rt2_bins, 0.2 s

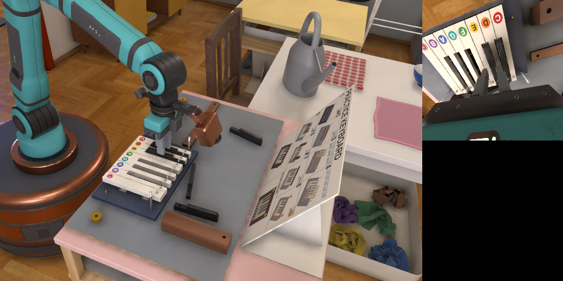R 739 -107 86, 0 0 -100, -4 100 0, 19. Camera 1153 -713 731, -32 70 -64, 88 47 8

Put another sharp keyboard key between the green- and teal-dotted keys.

0 146 127 130 127 128 69 210
